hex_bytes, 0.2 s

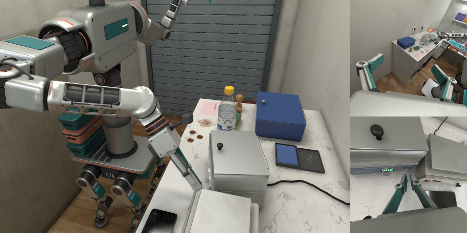R 40 509 487, 53 77 -36, -7 -38 -92, 12. L 135 163 1541, 32 39 -87, -94 -1 -35, 144. Camera 1481, -2 51 86, 100 3 0

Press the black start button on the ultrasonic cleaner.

7FF8A26388097FA803B7B8008008017FF800800000
